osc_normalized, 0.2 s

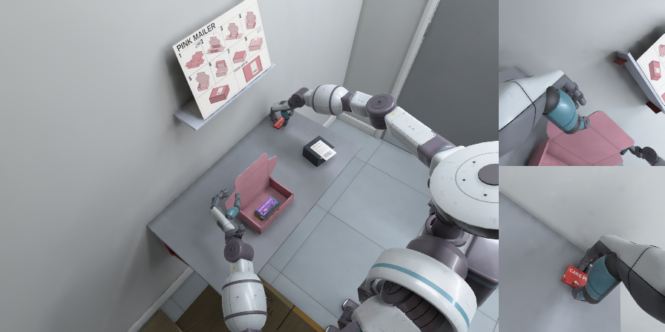R 943 -448 870, 0 1 -100, 100 10 0, 40, tips 21 22 153, 30 82 154, 5 82 154. L 701 184 1107, 38 -91 -17, -92 -39 0, 30, tips 21 -33 153, 30 -83 155, 6 -83 155. Base. Camera 167 591 2212, 42 -41 -81, -75 -66 -5

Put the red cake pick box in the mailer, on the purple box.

[-0.004, 0.007, 0.252, 0.000, 0.000, 0.000, 0.59, 0.000, 0.000, 0.000, 0.000, 0.000, 0.000, 0.000, 0.000, 0.000, 0.000, 0.000, 0.000, 0.000, 0.000, 0.000, 0.50, 0.000, 0.000, 0.000, 0.000, 0.000, 0.000, 0.000, 0.000, 0.000, 0.000, 0.000, 0.000]
